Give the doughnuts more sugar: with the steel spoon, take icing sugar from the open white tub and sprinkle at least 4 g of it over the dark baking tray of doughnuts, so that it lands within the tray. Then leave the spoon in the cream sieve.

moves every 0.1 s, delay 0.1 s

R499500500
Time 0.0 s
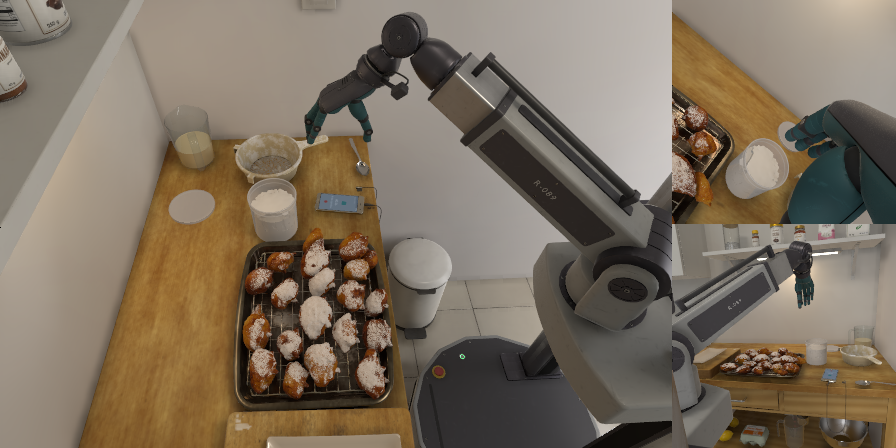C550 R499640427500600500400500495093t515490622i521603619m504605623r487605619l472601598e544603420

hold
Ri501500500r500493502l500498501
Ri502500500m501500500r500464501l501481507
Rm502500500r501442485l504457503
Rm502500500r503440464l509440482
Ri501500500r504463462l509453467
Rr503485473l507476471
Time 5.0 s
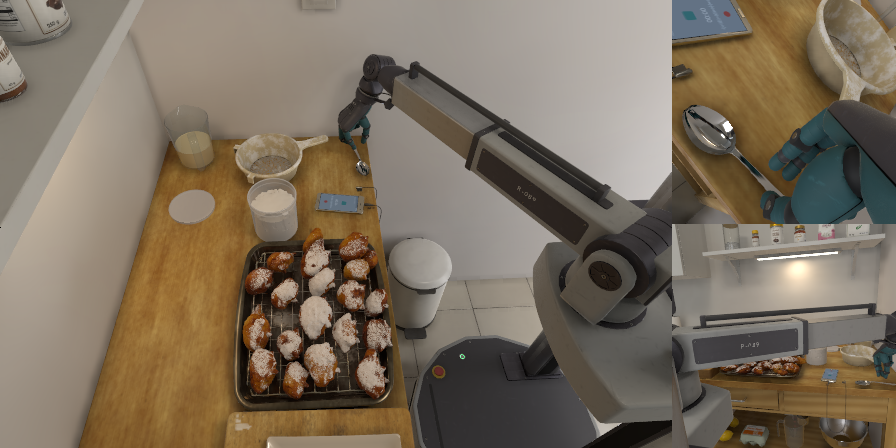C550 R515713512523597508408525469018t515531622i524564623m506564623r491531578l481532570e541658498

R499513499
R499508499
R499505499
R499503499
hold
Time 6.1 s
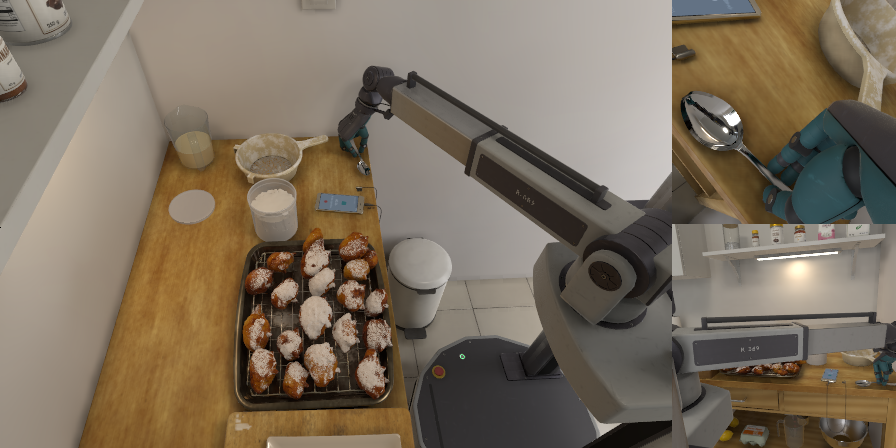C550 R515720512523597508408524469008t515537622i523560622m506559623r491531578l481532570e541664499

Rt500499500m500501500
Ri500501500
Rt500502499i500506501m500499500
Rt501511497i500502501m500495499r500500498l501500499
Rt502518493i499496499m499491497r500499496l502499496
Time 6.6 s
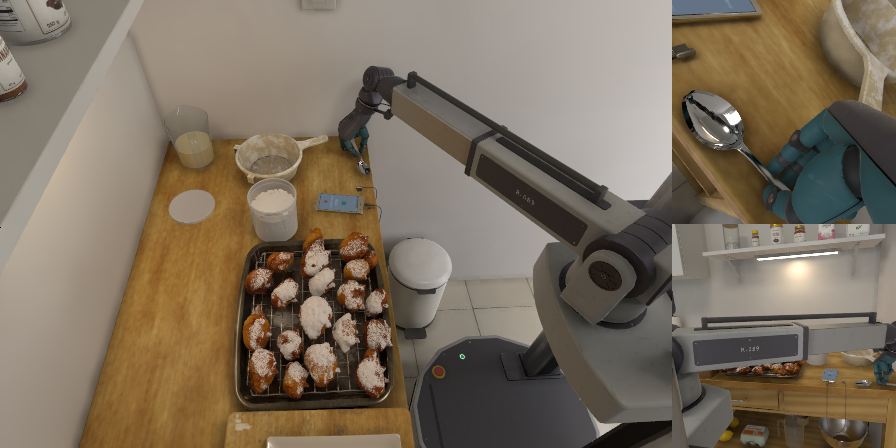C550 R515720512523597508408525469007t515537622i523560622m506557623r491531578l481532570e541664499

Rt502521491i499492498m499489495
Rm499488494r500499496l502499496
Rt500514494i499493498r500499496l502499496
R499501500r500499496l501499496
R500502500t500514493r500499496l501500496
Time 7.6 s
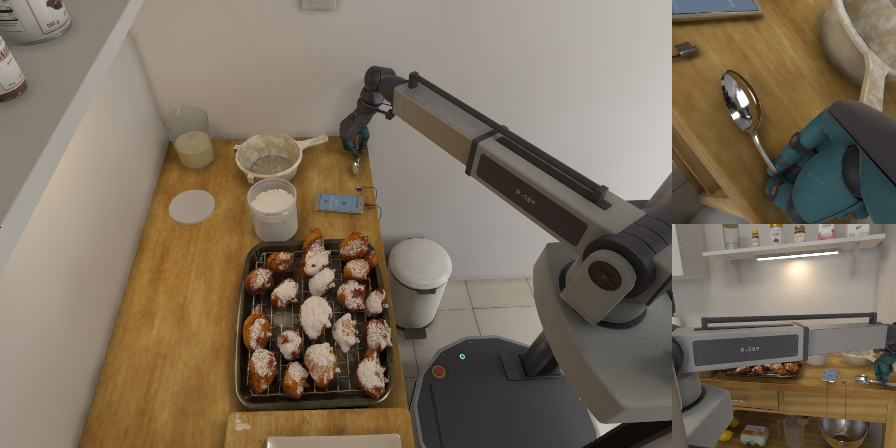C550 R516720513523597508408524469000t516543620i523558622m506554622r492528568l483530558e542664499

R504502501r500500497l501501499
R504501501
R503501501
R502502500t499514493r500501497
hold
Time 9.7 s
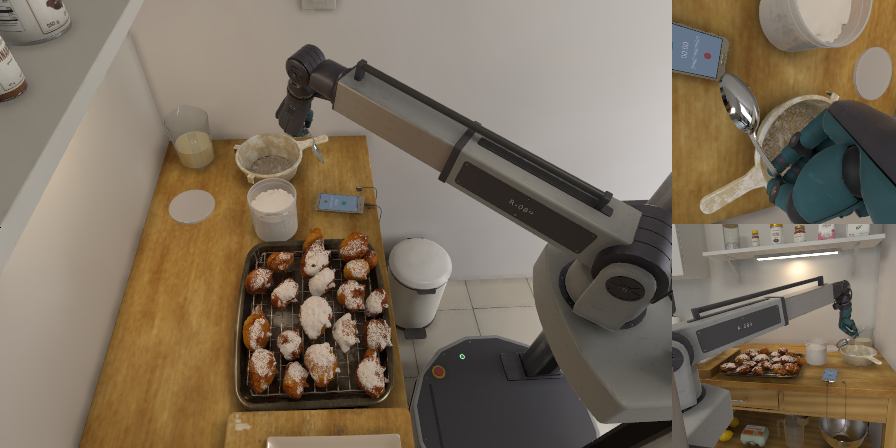C550 R476678486520568571442566453000t516543621i523558622m506553622r492529564l483531556e499629451

R460482455518482497500
R462486452518483498500
R464490451518484498500
R468497454516485499500
R473502458514487499500
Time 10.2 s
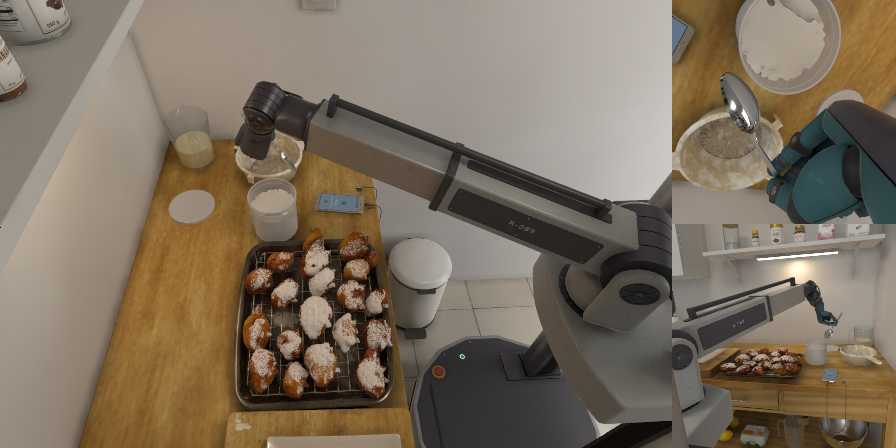C550 R453668462497539592460584463000t516543621i523558622m506553622r492529564l483531556e485629418

R482505470510491499500t498513494
R489506482505494500500
R495504492502497500500
hold
hold
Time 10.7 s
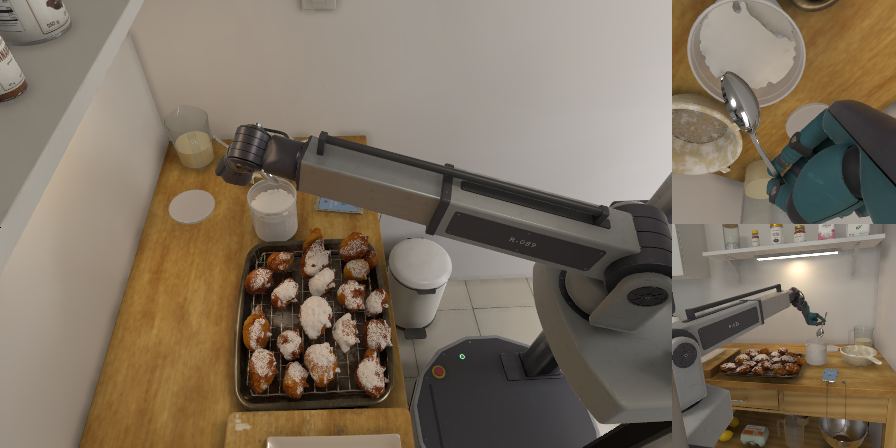C550 R444669448483523596466590472000t516543621i523558622m506553622r492529564l483531556e482635401

hold
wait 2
R501501502
hold
R500500501
Rt497513494i499493498
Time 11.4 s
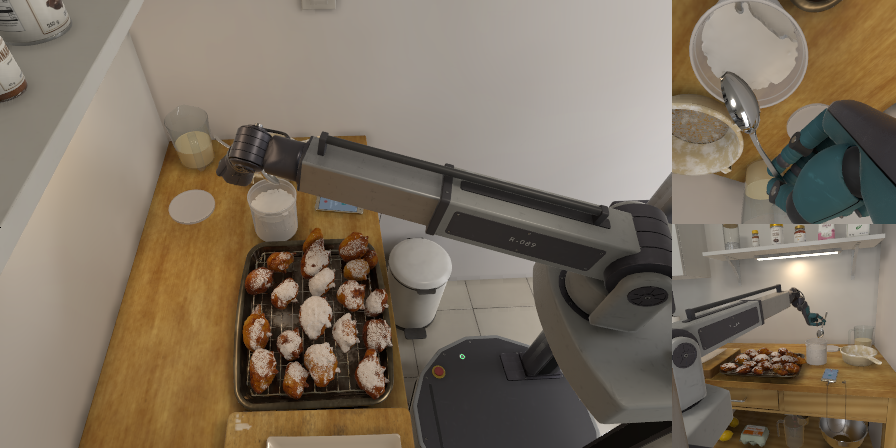C550 R444670448483524596467590472000t516543621i523558622m506553622r492529564l483531556e482636402

hold
R500500500500499501500
R501501498499497504500
R503503497498495507500
R504505497497493510500
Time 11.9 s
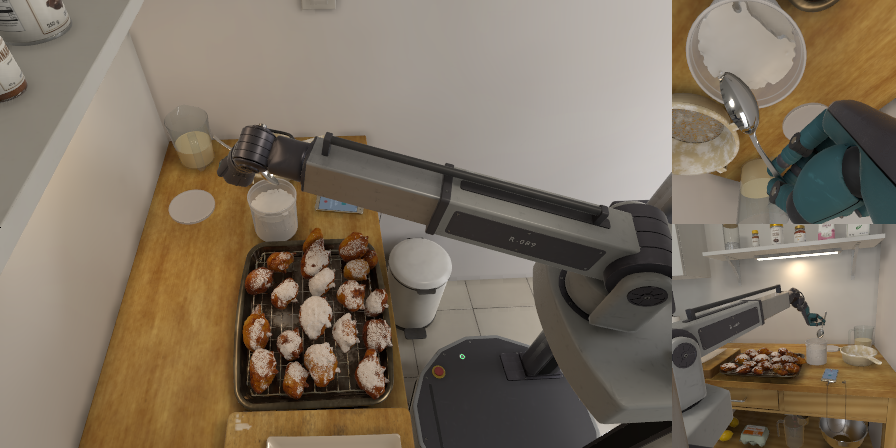C550 R444670448479524595464588470000t515543621i523557622m506553622r492529564l483531556e484636402

R505506496496491512500
R506507496495491513500
R506507496496491513500
R506507496496490513500
R506509497496491512500
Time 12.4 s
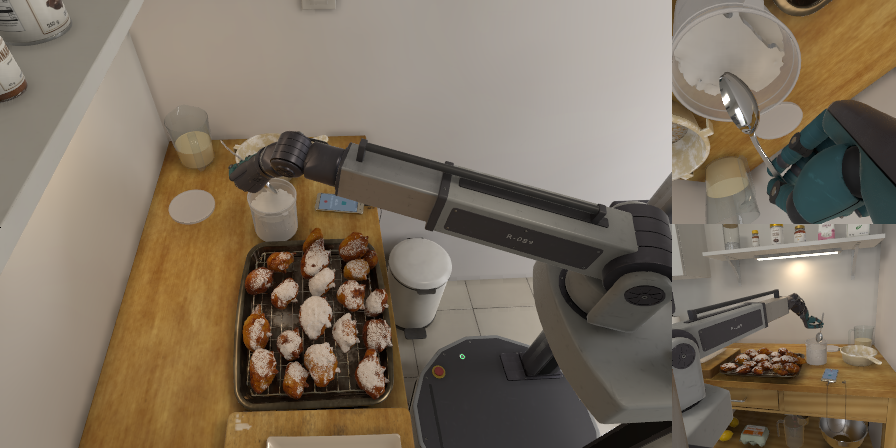C550 R446674445459523588450576457000t515543621i523557622m506553622r492529564l483531556e500641404

R505513499497493509500
R503517500498495506500t497512495
R501519500
R500517500
R501516501499499499500
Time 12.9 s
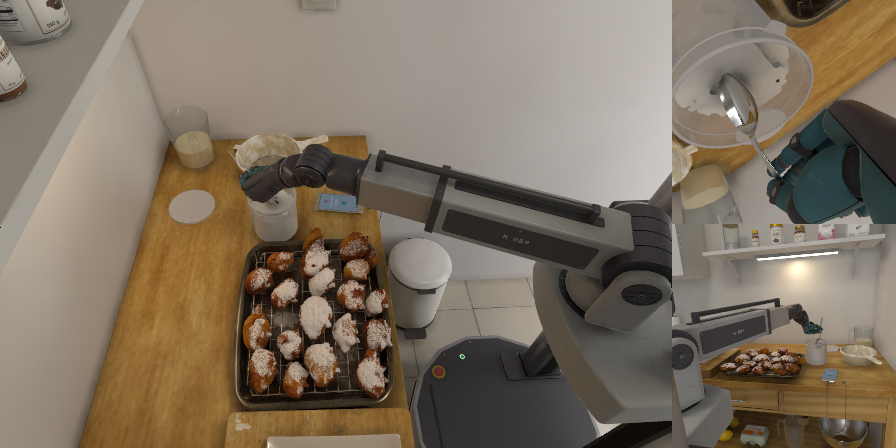C550 R448682445448520583446567450000t515542621i523557622m506553622r492529564l483531556e510651407

R502513501498498497500
R503509500496497494500
R505505499495496492500
R505503500495497490500
R504503501496499487500
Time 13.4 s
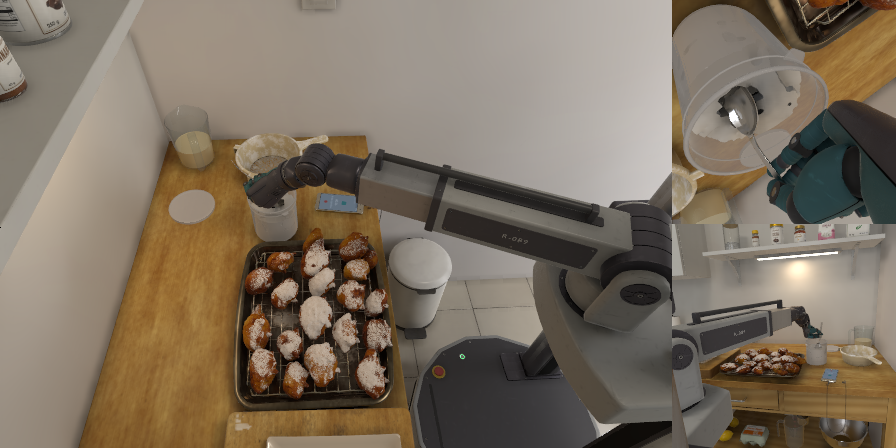C550 R450687444446530579455569443000t515542621i523557622m506553621r492529564l483531556e510653410

R502505502497502486500
R500505503500504485500
R497504504504504485500
R495502503507503485500
R493499501508500486500
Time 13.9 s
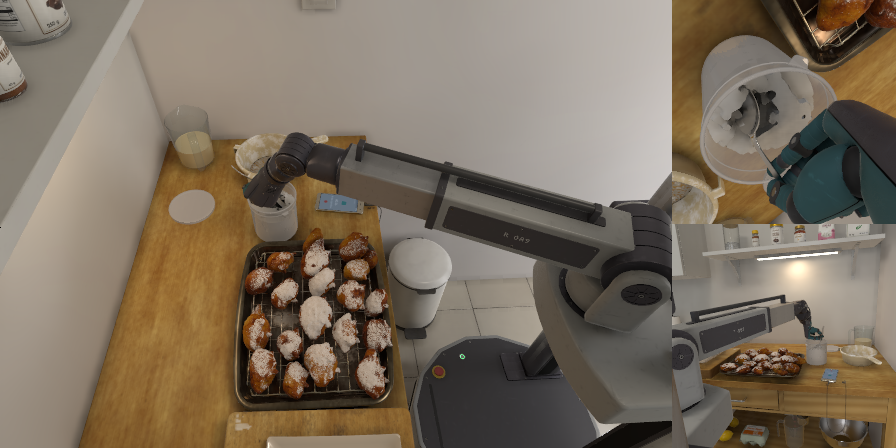C550 R451690446459542581472579445000t515542621i523557622m506553621r492529564l483531556e501648411

R492496499509498487500
R491495498510499488500
R491495497510500488500t497513494m500492496
R492496497510503488500
R493496497510504488500
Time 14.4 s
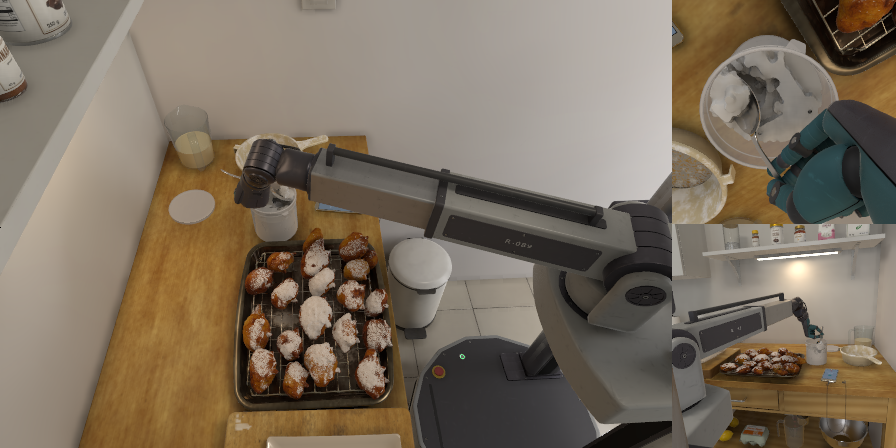C550 R447688445468537588493591460000t515542621i523557622m507553621r492529564l483531556e487646405

R493496495510502488500
R494497494511499489500
R494498493511496489500
R494498492511496488500
R493500492511498488500
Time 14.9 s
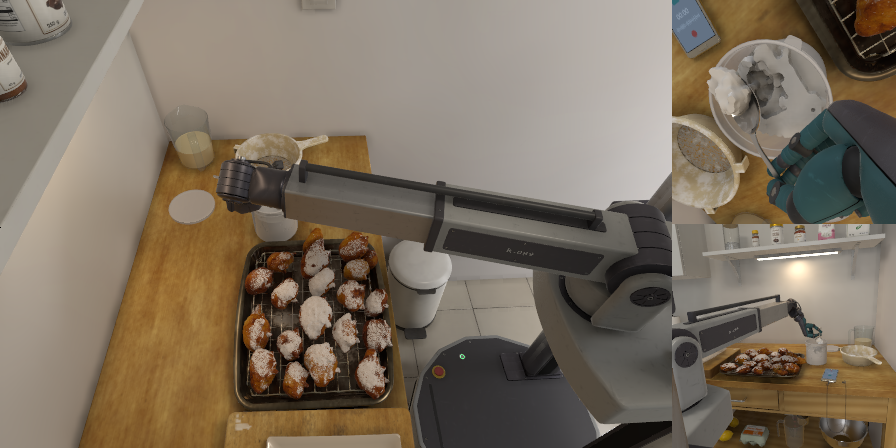C550 R444685443474525593515597479000t515542621i523557622m507553621r492529564l483531556e475648397

R493502492511500488500
R492502492511501488500
R493501494510501488500
R494500495509501489500
R496499497507501491500
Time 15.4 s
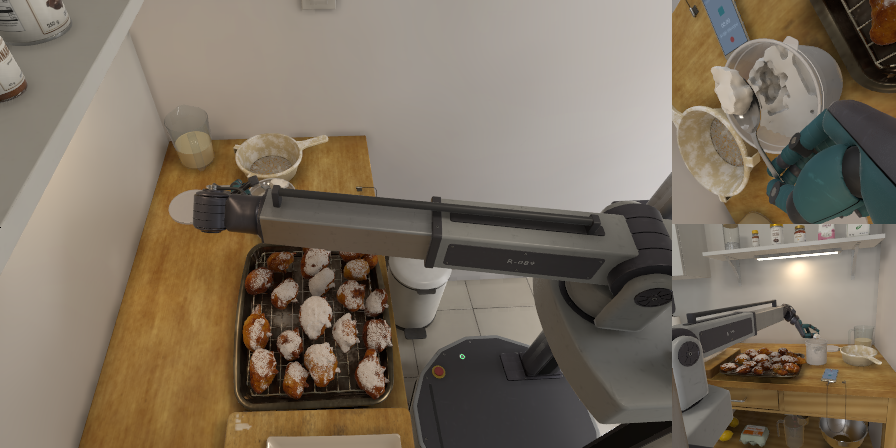C550 R441685439478512597537593497000t515542621i523557622m507553621r492529564l483531556e464655387

R498499498504501495500
hold
hold
hold
hold
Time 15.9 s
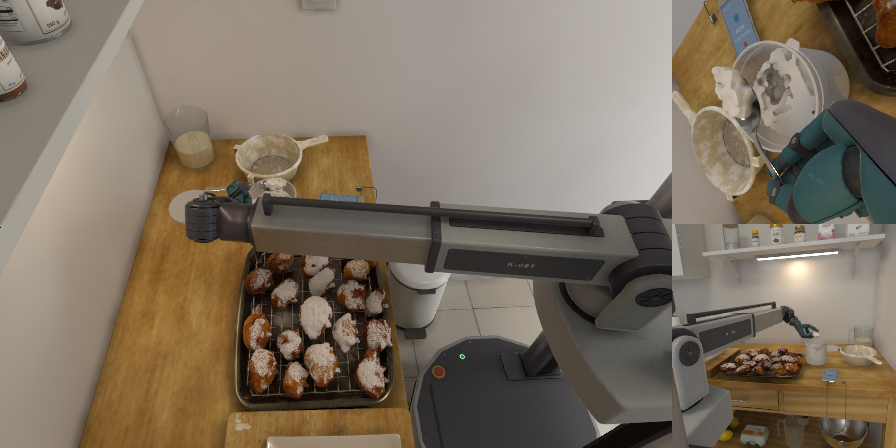C550 R440685438480508598543590501000t515542621i523557622m507553621r492529564l483531556e460658385

hold
hold
hold
hold
hold
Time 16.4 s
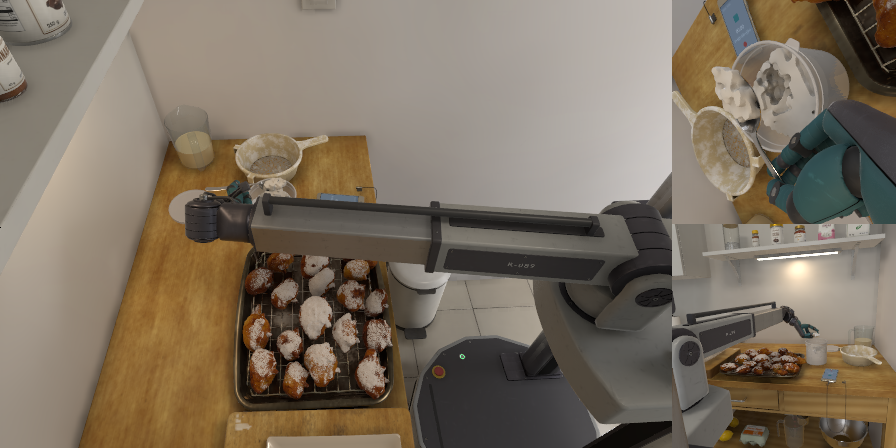C550 R440685438480508598543590501000t515542621i523557622m507553621r492529564l483531556e460658385

hold
R501498498501500498500
R502496494503500496500
R504493487504500495500
R507492480505499494500
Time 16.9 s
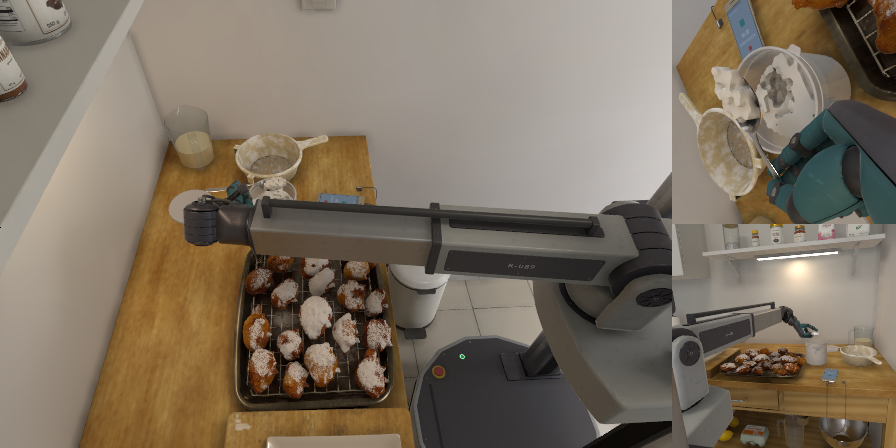C550 R441684436480506598546589504000t515542621i523557622m507553621r492529564l483531556e459658383

R511495473504500496500t498513494
R514500466
R516503463
R516505463500500500500
R515508464499500501500
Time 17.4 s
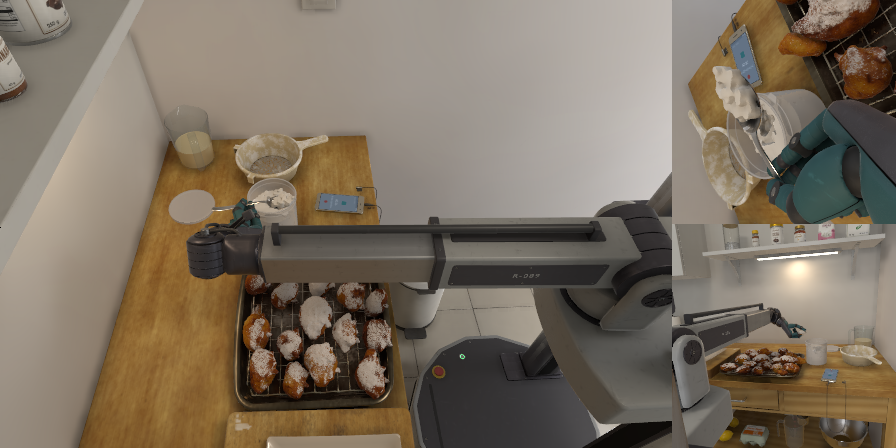C550 R447683419480503598550586508000t515542621i523557622m507553621r492529564l483531556e465659368

R515510464498500502500
R514510465497501502500
R513510467496501502500
R511508472491500503500
R509505479486499504500
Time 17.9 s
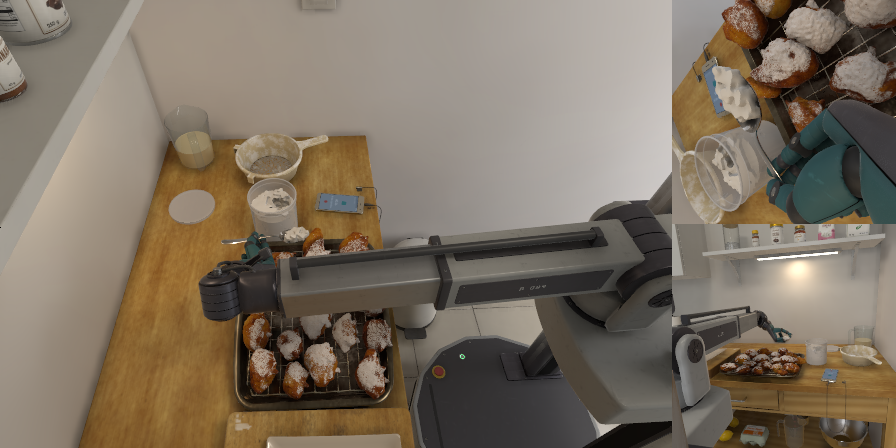C550 R455688399480508598547588503000t515542621i523557622m507553621r492529564l483531556e473662352

R506501488483499504500
R503500494482499504500
R502499496482499504500
R502499497482499504500
R502499498482499504500
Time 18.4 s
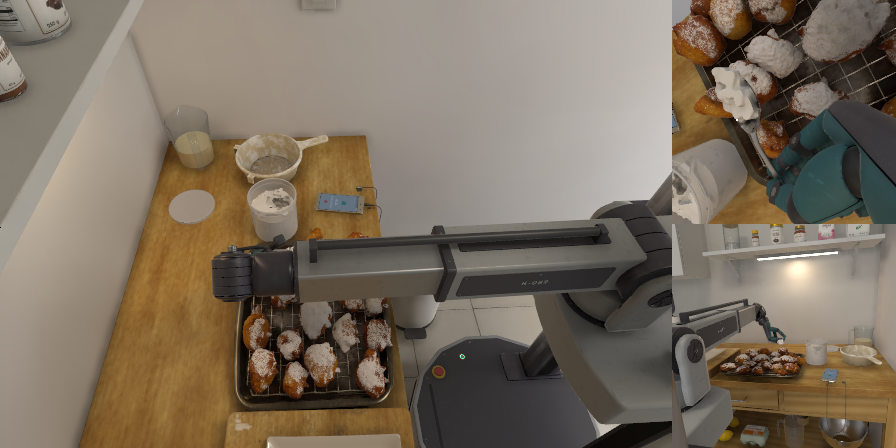C550 R458690392476535590539589476000t516542621i523557622m507553621r492529564l483531556e480652353

R502500498482499504500
R502499498482499504500
R502499498482498504500
R503499498482498504500
R503499497482498503500
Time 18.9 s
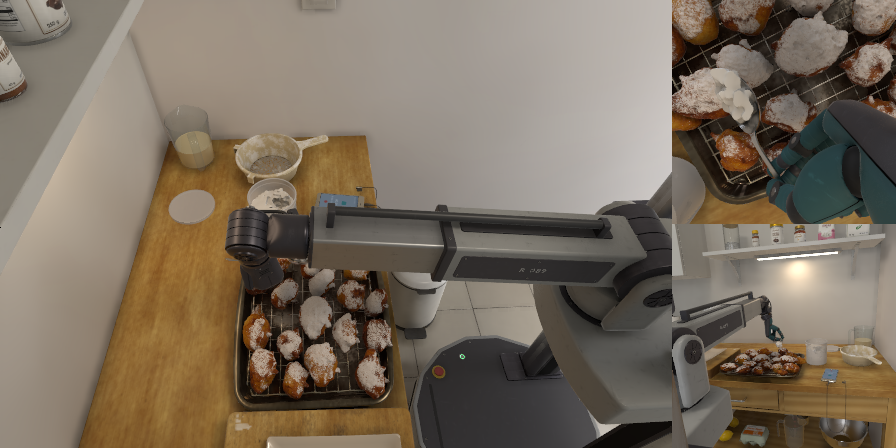C550 R459691390469561573533579448000t516542621i523557622m507553621r492529564l483531556e486642364

R503500497482497503500
R504500496482496503500
R504499496482495502500
R504499496482495502500
R504499495483496503500
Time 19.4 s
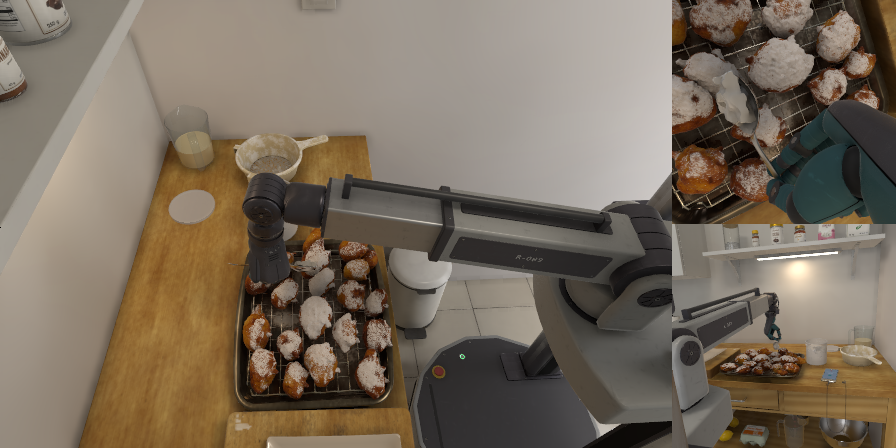C550 R461691386461579547533560427000t516542621i523557622m507553621r492529564l483531556e492638377

R505499493485496503500
R505499492487496502500
R505499492488496501500
R504498492488496501500
R504498492488497502500
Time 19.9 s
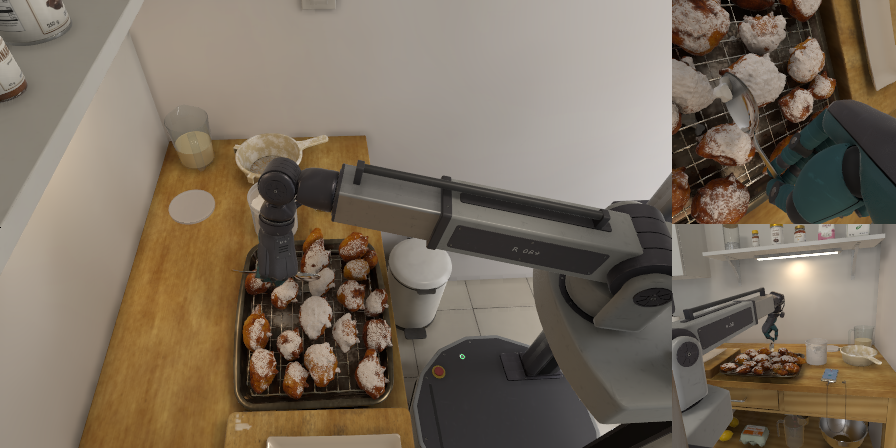C550 R463690381454586522536541416000t516542621i523557622m507553621r492529564l483531556e497638386

R504499493490497501500
R503499495493498501500
R501500498496499501500
R500500500
hold
